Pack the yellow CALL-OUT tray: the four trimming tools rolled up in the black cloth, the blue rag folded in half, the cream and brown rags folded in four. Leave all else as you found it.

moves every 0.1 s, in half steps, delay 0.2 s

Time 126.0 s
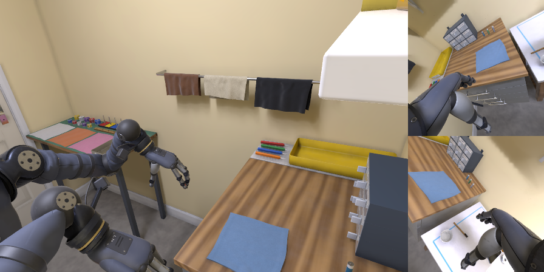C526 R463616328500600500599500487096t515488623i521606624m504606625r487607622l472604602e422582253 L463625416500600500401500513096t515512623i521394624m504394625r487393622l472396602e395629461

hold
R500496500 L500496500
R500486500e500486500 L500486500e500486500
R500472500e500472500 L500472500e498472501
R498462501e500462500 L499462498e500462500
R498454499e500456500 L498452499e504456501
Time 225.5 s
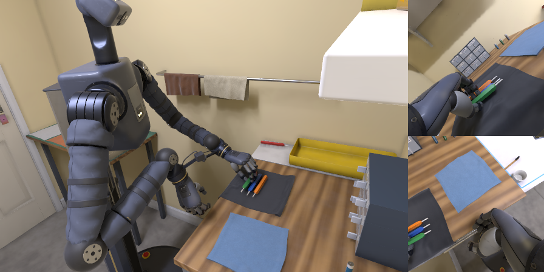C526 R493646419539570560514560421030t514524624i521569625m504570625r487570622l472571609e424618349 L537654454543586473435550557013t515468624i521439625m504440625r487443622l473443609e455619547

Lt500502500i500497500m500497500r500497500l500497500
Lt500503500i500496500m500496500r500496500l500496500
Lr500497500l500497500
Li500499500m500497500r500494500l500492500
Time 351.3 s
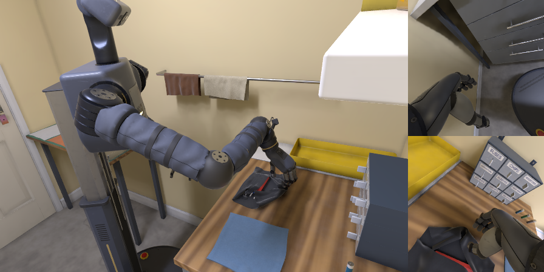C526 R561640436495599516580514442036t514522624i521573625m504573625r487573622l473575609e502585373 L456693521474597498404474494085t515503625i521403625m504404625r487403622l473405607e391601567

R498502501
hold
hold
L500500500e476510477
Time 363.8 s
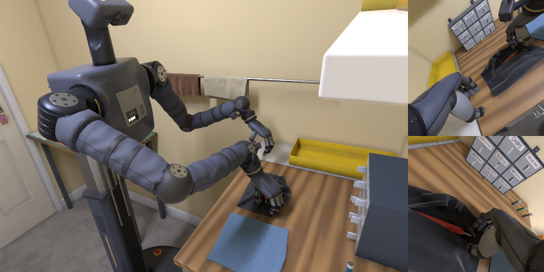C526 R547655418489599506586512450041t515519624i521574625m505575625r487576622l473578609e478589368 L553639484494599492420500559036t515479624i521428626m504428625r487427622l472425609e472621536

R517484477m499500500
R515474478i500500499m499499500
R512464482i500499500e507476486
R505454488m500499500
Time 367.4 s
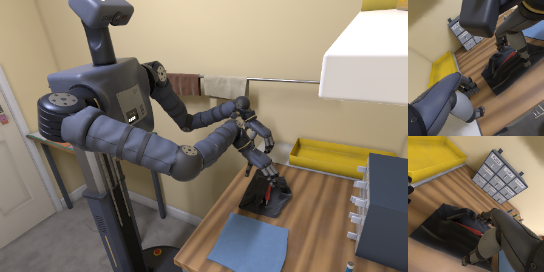C526 R546643442501600499586498450096t515492624i521602625m504602626r487603622l472601604e484586385 L553639484494599492420500559036t515479624i521428626m504428625r487427622l472425609e472621536

R499522504
R500522500e491518506
R499522498e489522507
R500524500
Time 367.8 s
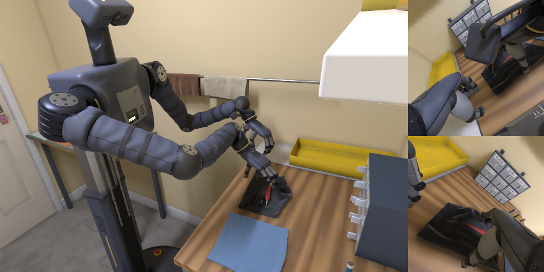C526 R546647444503600498586497450096t515489623i521605625m504605626r487606622l472604603e483588388 L553639484494599492420500559036t515479624i521428626m504428625r487427622l472425609e472621536

R498524501
R500522500
R500520500
R499514498
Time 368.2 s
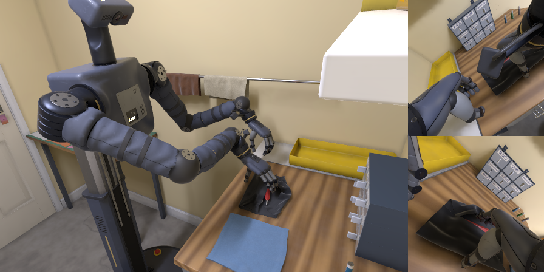C526 R546653444503600498586497450096t515489623i521605625m504605626r487606622l472604603e481592389 L553639484494599492420500559036t515479624i521428626m504428625r487427622l472425609e472621535

hold
hold
hold
Rt500502501i500497501m500497500r500497500l500498501
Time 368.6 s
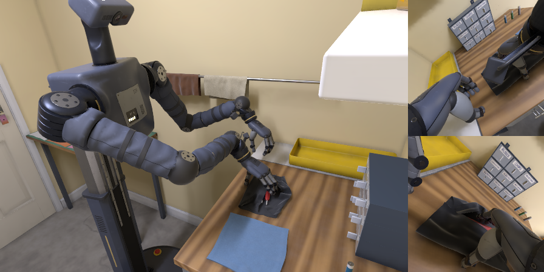C526 R546656444503600498586497450096t515489623i521605625m504605626r487606622l472604603e480593390 L553639484494599492420500559036t515479624i521428626m504428625r487427622l472425609e472621535

Rt500505501i500496501r500496500l500497502
Ri500495501m500496500r500496500
Rt501504501i499500500m501500500r500495500l500496502
Rt501508502i500498501m500499500r500495500l500496502
Rt500505500i500496500m500496500r500496500l500498501
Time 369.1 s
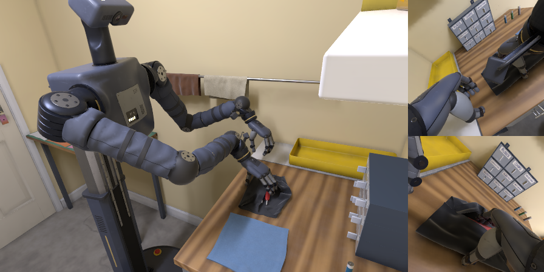C526 R546656444503600499586497450092t515494624i521600626m504602626r487602622l472601604e480593390 L553639484494599492420500559036t515479624i521428626m504428625r487427622l472425609e472621535

R500500500499500498500t500502500i500497500r500496500l500499501
Rt500500499i500496499m500496500r500495500l500498501
R502500499t500502499i500498499m500496499r500495500l500497502
R504498499501500502500i500497500m500496500r500495500l500495502
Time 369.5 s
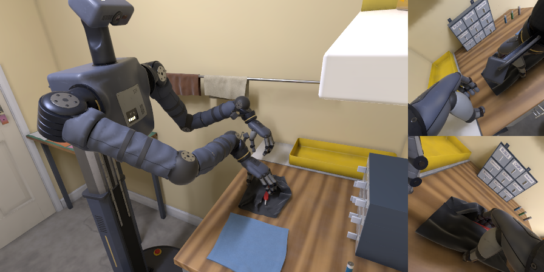C526 R546656444504600498586496450083t515499625i521597626m504598626r487597622l472598606e480593390 L553639484494599492420500559036t515479624i521428626m504428625r487427622l472425609e472621535

R504496499503500505500t500504500i500496500m500495500l500497501
R505496497504500509500t500505500i500495500m500495500r500496500l500496501
R505496495507500513500m500495500r501500500l500498501
R505494497508500514500t500505500i500496500m500495500l500497501
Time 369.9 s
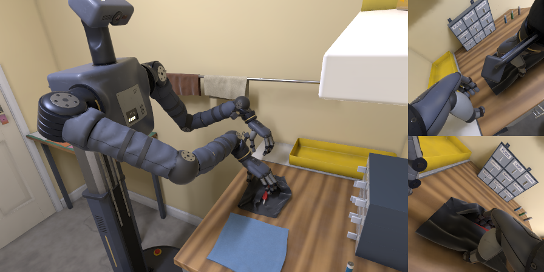C526 R547655444502600499586498450077t515501624i521593626m504593625r487591622l472593608e480592390 L553639484494599492420500559036t515479624i521428626m504428625r487427622l472425609e472621535

R507494494508500514500i500499500m500499500r500499500l500496501
R507494496508500514500t500508500i500497500m500498500r500499500l500495500
R507496496507500513500t500512500i500495500m500497500l500497500
R505496497507500511500t500508500r500499500l500498500
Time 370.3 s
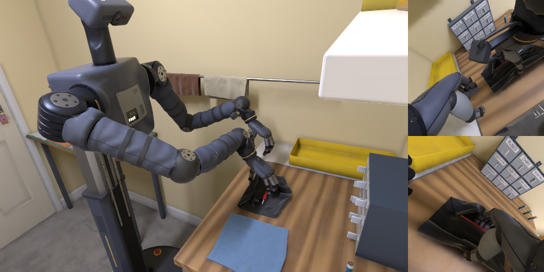C526 R548654443492600505586510450069t515505624i521588626m504589625r488591622l472588609e481591390 L553639484494599492420500559036t515479624i521428626m504428625r487427622l472425609e472621535

R505496497506500509500t500510500i500493500m500495500l500498500
R507498496506500509500t500507500i500495500l500498500
R505500497504500509500t500509500i500494500m500495500r500499500l500497500e505488503
R505500495504500507500t501509499i500493500m500494500l500496500
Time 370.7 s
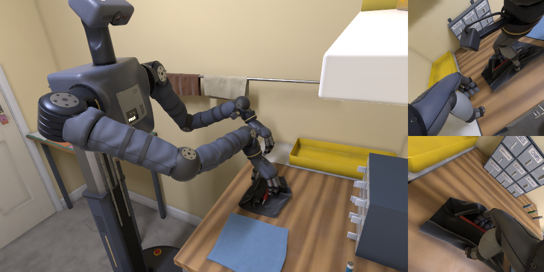C526 R549653443483598510585520451060t515511624i521586625m504587625r488589622l472584609e482590390 L553639484494599492420500559036t515479624i521428626m504428625r487427622l472425609e472621535

R503498497t501509499i500493500r500498500l500496500
Rt500508498i500492499m500494499l500495500
R500500500500500500500t499493501i500501500m500499500r500492500l500502500
Rt499489501i500502500r500492500
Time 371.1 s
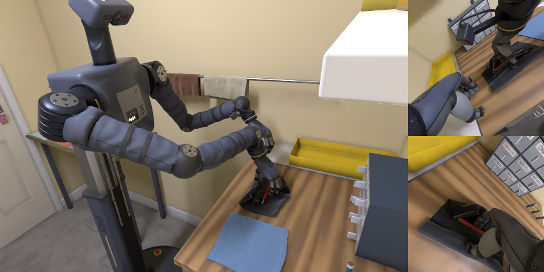C526 R550653442478597513584526451043t516521624i521579626m504581625r488588622l473580609e483588391 L554639484494599492420500559036t515479624i521428626m504428625r487427622l472425609e472621536

Rt499488501i500503500
Rt500496500i500501500
Rt500501500
hold
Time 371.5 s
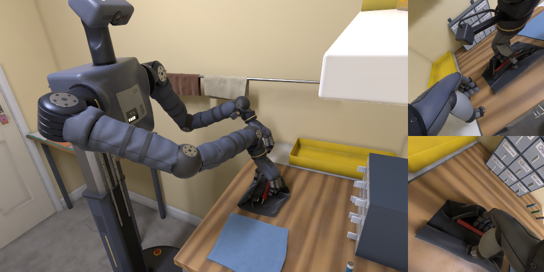C526 R550653442478597513584526451051t515514625i521579625m504579625r488580622l472581609e483588391 L553639484494599492420500559036t515479624i521428626m504428625r487427622l472425609e472621536

hold
hold
hold
R498498501504500507500t500497500i500503500m500503500r500503500l500503500e506488500
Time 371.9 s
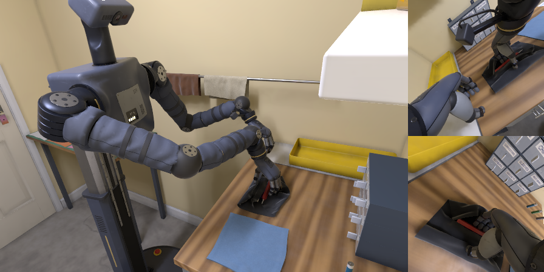C526 R550653442478597513584526451050t515514625i521579625m504579625r488580622l473582609e483588391 L553639484494599492420500559036t515479624i521428626m504428625r487427622l472425609e472621536

R498496501507500513500t500496500i500504500m500504500r500504500l500505500e509482502
R497496503t500495500i500505500m500505500r500506500l500505500
R495498503500500500500
R492500502497500495500t500495500i500504500m500504500r500504500l501501500
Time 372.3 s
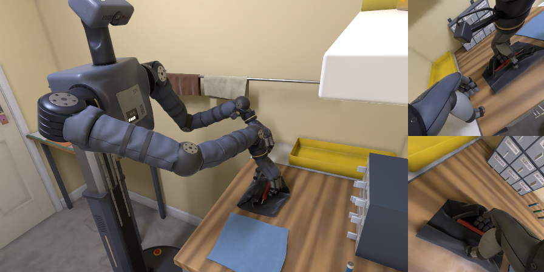C526 R550653442473595516582531452055t515512625i521582625m504582625r488582622l472585609e484586391 L553639484494599492420500559036t515479624i521428626m504428625r487427622l472425609e472621536

R492500502496500493500m500503500r500503500l500503500
R493502504496500491500t500495500i500504500m500504500r500504500l500503499
R493504504495500489500t500496500i500504500m500504500r500504500l500503499
R491504504493500487500i500504500m500504500l500503499
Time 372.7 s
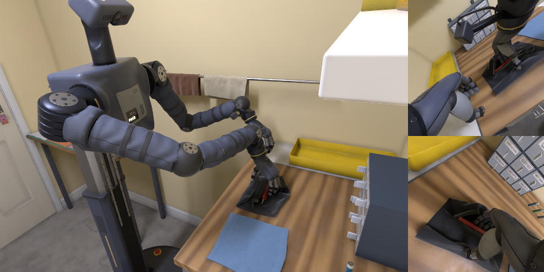C526 R548653443476596514583528452065t515507625i521587625m504587625r488587622l473589609e483587390 L553639484494599492420500559036t515479624i521428626m504428625r487427622l472425609e472621536

R493504504490500486500t500497500i500504500m500504500r500503500l500504499
R493506504490500486500
R493506504492500486500t500497500i500502500m500502500r500503500l500502499
R495506503492500484500
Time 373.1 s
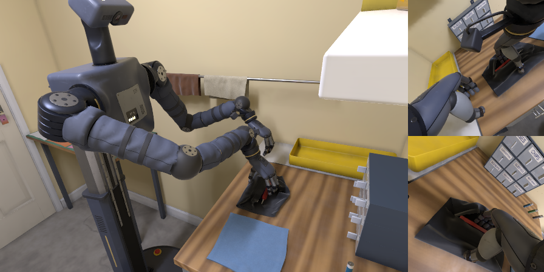C526 R547654444485598509585517451074t515503625i521592626m504592625r488592622l472593608e483588389 L553639484494599492420500559036t515479624i521428626m504428625r487427622l472425609e472621536

R495506503490500484500t501498500i500502500m500502500r500502500l500502499
R495506503490500486500i500501500e491516506
R495506503493500487500m501500500r500498500l499501500
R498504501496500493500t500504500i500497500m500498500r500494500l499497501
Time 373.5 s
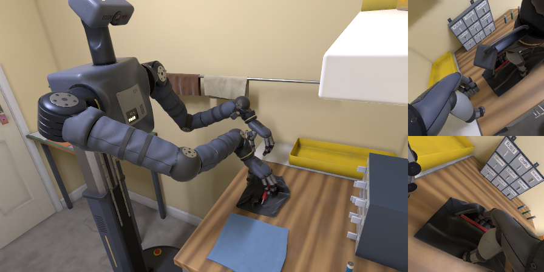C526 R547655444497600502586504450079t515500625i521594626m504594625r488594622l473593608e482590389 L553639484494599492420500559036t515479624i521428626m504428625r487427622l472425609e472621536

R501502498499500496500t500502500m500497500r500497500l499499500
R503502497499500498500t500502500i500499500m500499500r500496500l500498501
R503502497t500508501i500497501m500498500r500497500l500498501
R505502497t500513501i500494501m500497500r500497500
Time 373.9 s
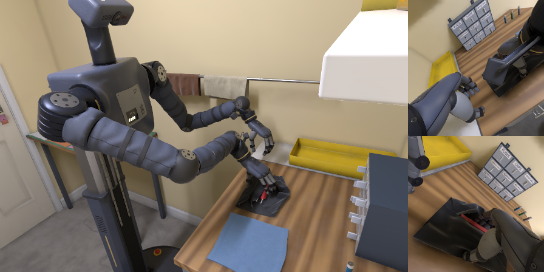C526 R546656444503600498586496450077t515501625i521592626m504593625r488591622l472591608e481592390 L553639484494599492420500559036t515479624i521428626m504428625r487427622l472425609e472621535

R505502497t500511500i500495500
R505502495498500499500t500511500i500496500m500497500
R505502495t500508500i500497500m500498500l500499500
R505502495t500512500i500494500m500496500l500498500
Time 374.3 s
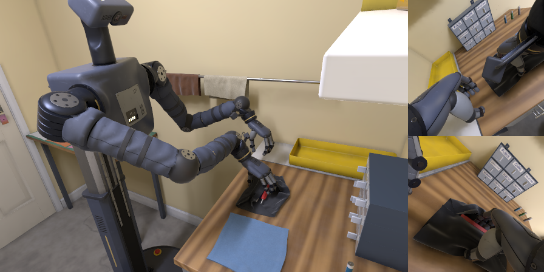C526 R547656444503600498586496450070t515505625i521589626m504590625r488589622l472589609e481592390 L553639484494599492420500559036t515479624i521428626m504428625r487427622l472425609e472621535

R505504497t500509500i500495500m500497500
R507504494499500498500t500512500i500494500m500497500
Rt500510500i500496500
R505502495t501513500i499494500m500497500l500499500
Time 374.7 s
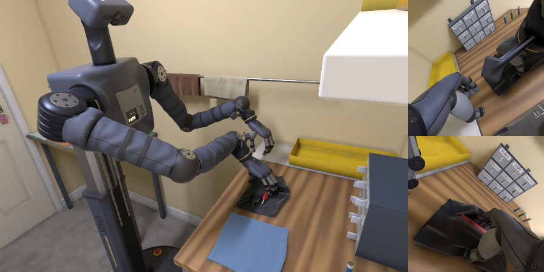C526 R548656443504600498586496450070t515505625i521589626m504589626r488589622l472587609e481591390 L553639484494599492420500559036t515479624i521428626m504428625r487427622l472425609e472621536

R507504494t501510500i499496500
R507504494t501513500i500494500m500496500
R505504497498500499500t501514500i500493500r500498500
R503504497t500513498i500492499m500494499r500498500l500496500
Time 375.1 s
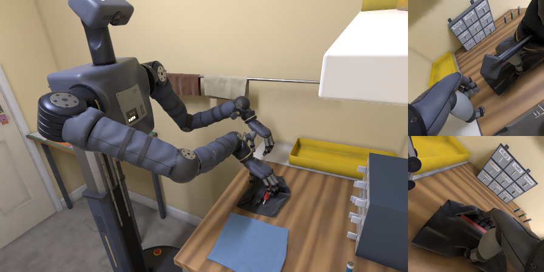C526 R549656443504600498587495450068t515506625i521588626m504589626r488589622l472586609e481591390 L553639484494599492420500559036t515479624i521428626m504428625r487427622l472425609e472621536

Rt500512498i500492499m500493499l500494500
Rt500512498i500491499m500493499r500498500l500493500
Rt501509499i500492500m500493500r500498500l500493500
Rt501508499i500493500m500494500l500494500
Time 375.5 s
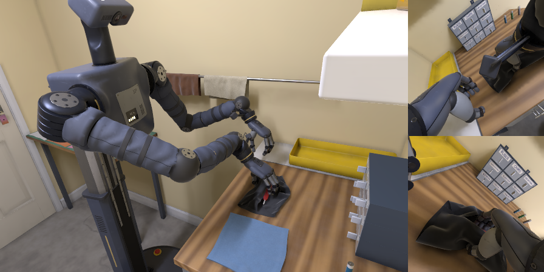C526 R550656442505600497587494450045t515520624i521579625m504582625r488586622l472582609e481591391 L553639484494599492420500559036t515479624i521428626m504428625r487427622l472425609e472621535

Rt500491502i500502501m500499501r500492500l500502500
Rt499489501l500504500
Rt499488501i500504500
Rt499490501i500501500
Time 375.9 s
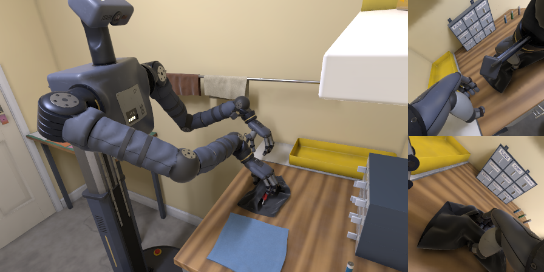C526 R550656442505600497586494450036t516524624i521574626m504576625r488583622l472576609e481591391 L553639484494599492420500559036t515479624i521428626m504428625r487427622l472425609e472621535

hold
hold
hold
Rt501498500
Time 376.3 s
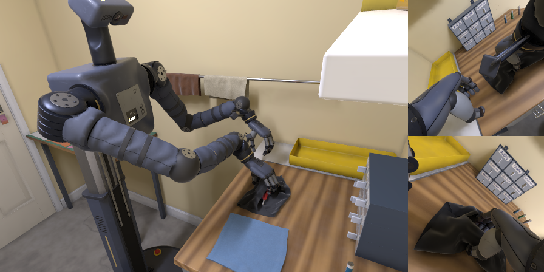C526 R550655442505600497586494450048t514514625i521577626m504577626r488577622l472579609e481591390 L553639484494599492420500559036t515479624i521428626m504428625r487427622l472425609e472621535

hold
Rt501499500
hold
Rt501500500
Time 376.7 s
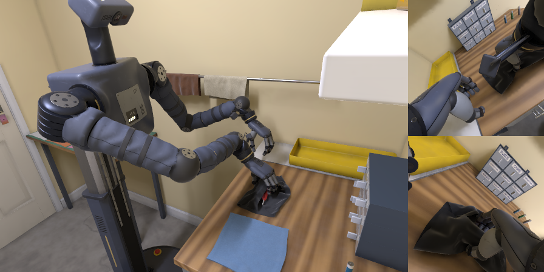C526 R550655442505600497586494450048t515514625i521577626m504577626r488577622l472579609e481591390 L553639484494599492420500559036t515479624i521428626m504428625r487427622l472425609e472621535

hold
Rt501501500
hold
Rt501502500
Rt501499500i500503500m500503500r500503500l500503500
R498502501t501498500r500504500l500504500
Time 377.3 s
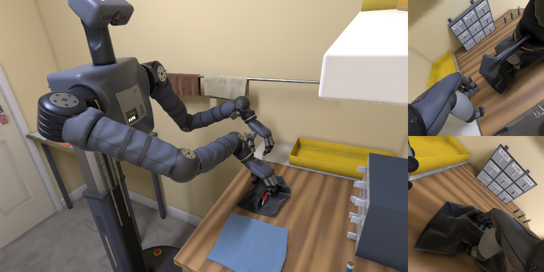C526 R550655442505600497587494450048t515514625i521577626m504577626r488577622l472579609e481591390 L553639484494599492420500559036t515479624i521428626m504428625r487427622l472425609e472621535

R496502501502500501500t501498499r500503500l500502500
R497502503t501495499i500503499m500503499r500503500l500503500
R497500503501500502500i500502500m500502500l500502500
R497496503501500502500t501494500i500504500m500504500r500503500l500503500
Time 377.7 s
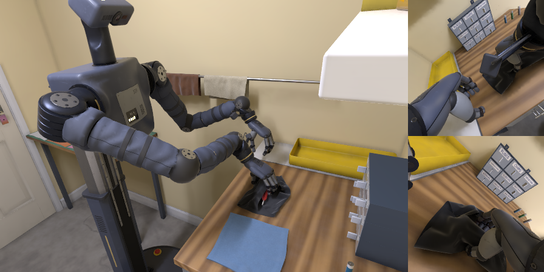C526 R549656442504600498587496450051t515514624i521580626m504580626r488581622l472583609e481591390 L553639484494599492420500559036t515479624i521428626m504428625r487427622l472425609e472621535

R496492501502500501500t500497500i500502500m500502500
R498490501502500501500t499498501i500503500m500503500r500503500l500503500
R500490500501500504500t499500501
R500486500504502507500i500501500l500501500
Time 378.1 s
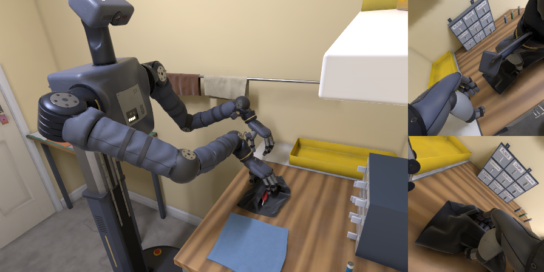C526 R548655443503600499587497450061t516508624i521584625m504584625r488584622l472586609e481591390 L553639484494599492420500559036t515479624i521428626m504428625r487427622l472425609e472621536

R500480500507500511500t500503500i500498500m500498500r500498500l500498500
R501482498508500514500t500504500i500498500m500499500l500497500
R503486497508500514500t500501500i500499500m500498500l500499500
R506490498507500513500t500501500r500497500l500497500
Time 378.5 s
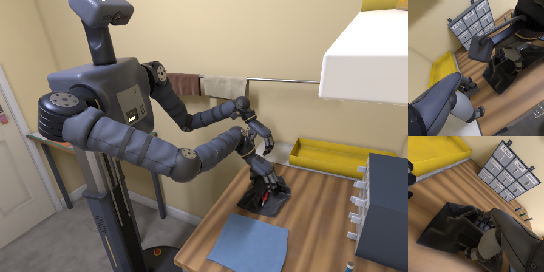C526 R548651443496600502586505450060t515509625i521584626m504584625r488585622l472587610e482590389 L553639484494599492420500559036t515479624i521428626m504428625r487427622l472425609e472621536

R506492498507500513500t500505500i500497500m500498500r500495500l500495500
R504494499504500509500t500504500i500495500m500495500l500496500
R501498498503500503500t500504500m500495500r500495500l500496500
R501498498502500501500t500504500i500495500m500495500r500497500
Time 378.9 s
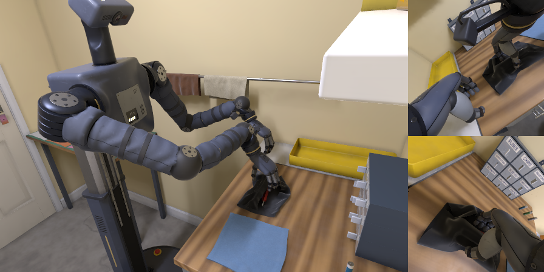C526 R549649443486599508585516450054t515513625i521582626m504582625r488580622l472582610e483588389 L553639484494599492420500559036t515479624i521428626m504428625r487427622l472425609e472621536

R501500498501500504500i500498500m500499500r500496500l500496500
R503500497t500501500i500498500m500498500r500498500l500500499
R502500499502500501500t500501500i500498500r500496500l500496500
R502500499499500498500t500505499i500496499m500497499
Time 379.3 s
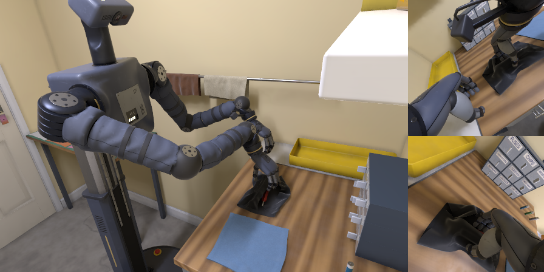C526 R549649442484598509585519450045t516517625i521577626m504577625r488576622l472578609e483588389 L553639484494599492420500559036t515479624i521428626m504428625r487427622l472425609e472621536

R499502498496500493500t499505500i500494500m500495500r500495500l500494500
R498502501493500489500t499505500i500495500m500495500
R498504501493500489500t500504500i500496500m500496500r500496500l500496500
R500502500496500491500t500504500i500497500m500496500r500498500l500498500
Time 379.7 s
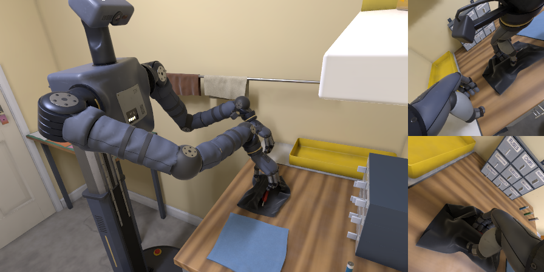C526 R550649442487599508585515450036t515521624i521572625m504573625r488571622l472573609e483588389 L554639484494599492420500559036t515479624i521428626m504428625r487427622l472425609e472621536

Rm500499500r500496500l500496500
R502502499499500496500t500501500m500499500r500498500l500498500
Rt500502500i500499500r500496500l500496500
R501500498500500500500t500506499i500497500m500498500r500497500l500497500
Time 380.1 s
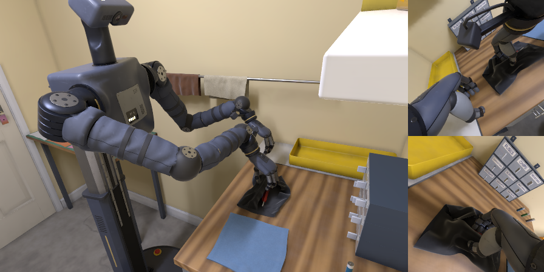C526 R550650442492600505586509450029t515525624i521568625m504569625r488567622l472569609e482589389 L553639484494599492420500559036t515479624i521428626m504428625r487427622l472425609e472621535

R503496497501500504500t501510498i500494499m500496500r500497500l500497500
R505494497504500507500t501511497i500494498m500496499r500498500l500498500
R504494499507500511500t501508498i500495499m500496499r500497500l500497500
R503494497504500509500
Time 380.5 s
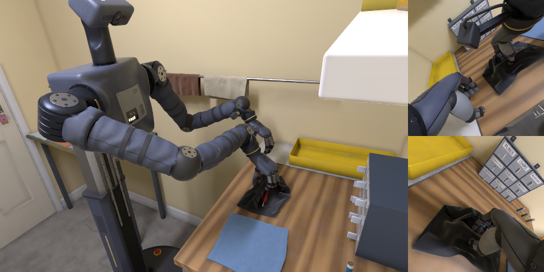C526 R551650442491599505586510450018t516533623i521564625m504566625r488563622l472565609e482589389 L553639484494599492420500559036t515479624i521428626m504428625r487427622l472425609e472621535

R503496497i500497500
R501498498501500502500t500503500i500497500m500498500r500498500l500498500
R501498498502500501500
R501496498t500503500i500498500m500498500r500498500l500498500
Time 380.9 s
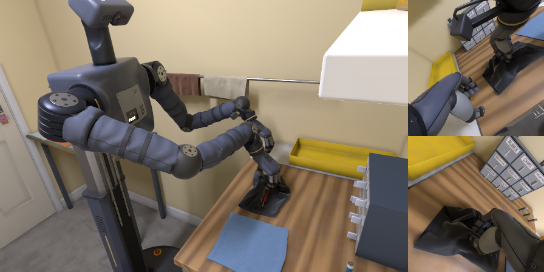C526 R551649441486599508585516450008t516538622i521560624m504563624r488560622l472563609e483588389 L553639484494599492420500559036t515479624i521428626m504428625r487427622l472425609e472621535

R501496498t500503499i500497499m500497500r500498500l500498500
R502496499r500497500l500497500
Rt500502500m500498500
R502496499498500499500i500498500
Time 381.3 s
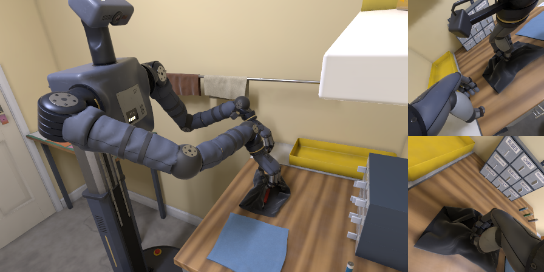C526 R552648441485599509585517451003t516541622i521557624m504560624r488558622l472560609e483587389 L553639484494599492420500559036t515479624i521428626m504428625r487427622l472425609e472621535

R502496499497500497500t500502500m500499500
R500498500497500497500t500503499i500497499m500498500r500499500l500499500
R499500498i500496499r500498500l500498500
Rt500503499
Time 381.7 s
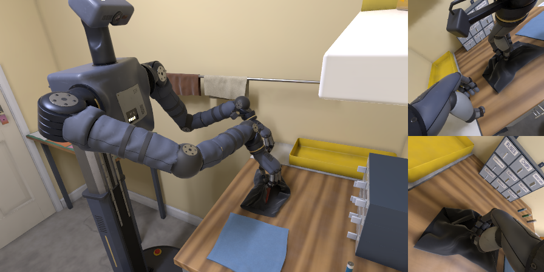C526 R552647441487599508585515450001t516542622i521557624m504559624r488556622l472558609e483587389 L553639484494599492420500559036t515479624i521428626m504428625r487427622l472425609e472621535

Rm500499500
Rt500504499
Ri499496499r500499500
Rm500499500l500499500
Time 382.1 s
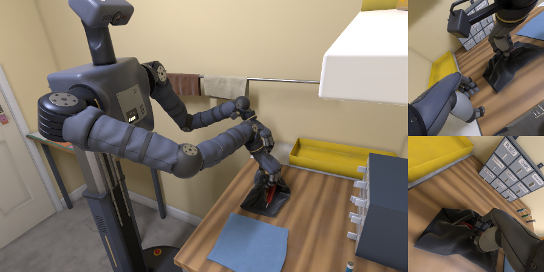C526 R552647441487599507585515450000t516542622i521556625m504557624r488554622l472556609e483587389 L553639484494599492420500559036t515479624i521428626m504428625r487427622l472425609e472621535

hold
Rt500504499i500495499m500498500r500499500
hold
Rt500505498l500499500
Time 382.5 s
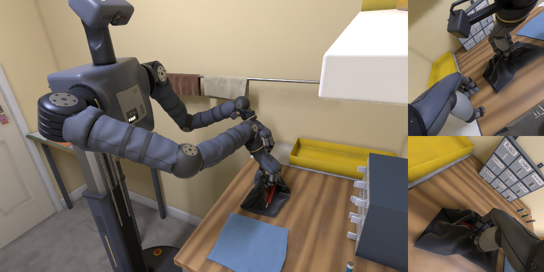C526 R552647441487599507585515450000t516542622i521557625m504556625r488553622l472555609e483587389 L553639484494599492420500559036t515479624i521428626m504428625r487427622l472425609e472621535

Rt500506498i500494498m500498499r500499500l500498500
R505500497499500498500
R513500493499500496500
R518500489497500495500
R520502489496500493500
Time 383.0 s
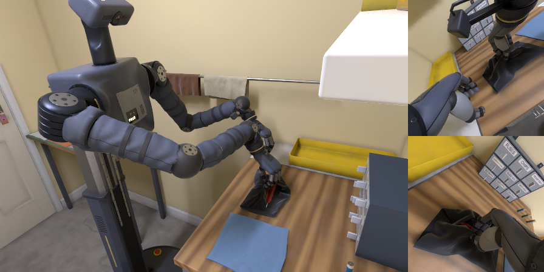C526 R553647441488599507586514450000t516542622i521556625m504555624r488552622l472554609e483587389 L553639484494599492420500559036t515479624i521428626m504428625r487427622l472425609e472621535

R518506489496500491500
R516510490496500491500
R514512492496500491500
R513512493493500489500
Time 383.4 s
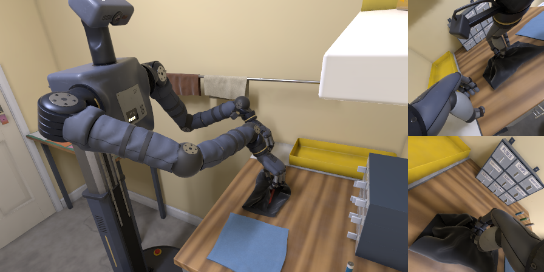C526 R557648438493600504586508450000t516542622i522556625m504555624r488552622l472553609e483587390 L553639484494599492420500559036t515479624i521428626m504428625r487427622l472425609e472621535

R509508494493500489500e501498502
R503504497496500493500
R501502498497500495500t500505499i499495499m500499500l500501500
R502502499497500495500t499500500i499498499m500501500r500503500l500504500
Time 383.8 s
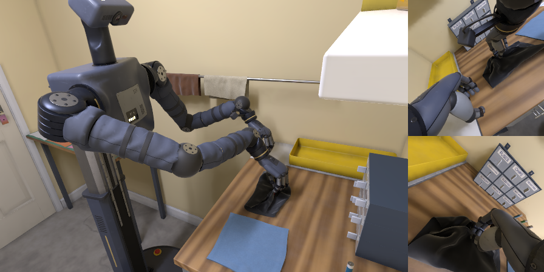C526 R560650436500600500586500450000t516542622i522556625m504555624r488552622l472553609e483587391 L554639484494599492420500559036t515479624i521428626m504428625r487427622l472425609e472621535

R504502499495500489500t499493502i500503500m500504501r500508500l500506500
R505504497491500482500t499494502i500502500m500502501r500505500
R507506494486500477500t500490501i500506500m500506500r500508500l500507500
R507506494485500475500t500496500i500502500m500502500r500502500l500504500e490522509
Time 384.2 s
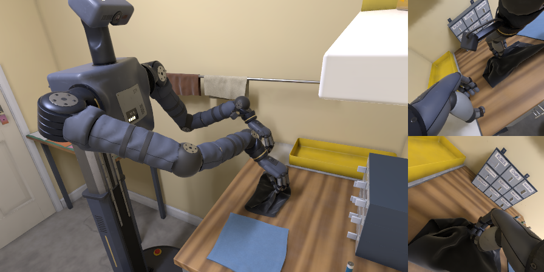C526 R561651436506600497586493450002t515540623i521556625m504557625r488555622l472557609e483587391 L553639484494599492420500559036t515479624i521428626m504428625r487427622l472425609e472621535

R505508497488500478500t500492500i500505500m500506500r500506500l500507500e487528512
R503510497490500484500t500495500i500502500m500501500r500501500l500502500e487524512
R503510497493500487500t500490500i500505500m500505500r500506500l500505500e488520511
R504512499496500491500t500493501i500501500m500501500r500501500l500501500e490518509
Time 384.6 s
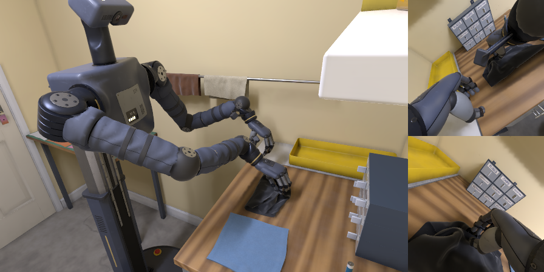C526 R563652434523596487583474452013t515534624i521561625m504562625r488562622l472564609e481592392 L553639484494599492420500559036t515479624i521428626m504428625r487427622l472425609e472621535

R505508497496500493500t500488501i500505500m500505500r500505500l500505500
R507502494496500493500t500490501
R509494494497500495500t500490501
R509484494500500500500
